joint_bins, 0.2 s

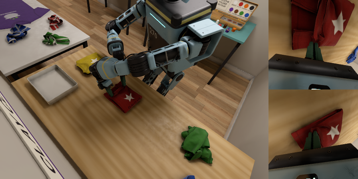R joints 65 22 -84 104 -121 59 59, 346 57 40, -2 52 -85, -32 81 50, 3. L joints 97 1 -122 61 99 -88 -98, 466 114 41, -26 43 -87, -31 81 49, 4. Torso joints 483. Base. Camera 644 679 844, -34 -53 -78, -90 43 10

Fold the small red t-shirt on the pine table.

128 130 128 128 129 128 126 0 126 124 129 121 128 127 125 13 128 128 128 128
